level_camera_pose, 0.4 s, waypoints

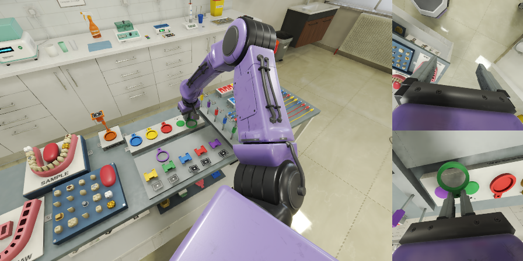R -45 588 615, -12 97 22, -86 1 -51, 17. L -533 308 -235, 0 100 0, -61 0 -80, 94. Base. Head -53 48. Camera 650, 0 75 66, 100 0 0
R489647404488597522414501449017 L367577191500600500439500420094 B500500500 E500500

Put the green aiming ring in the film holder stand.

R474651411487597522414500449013 L367577192 B500500501
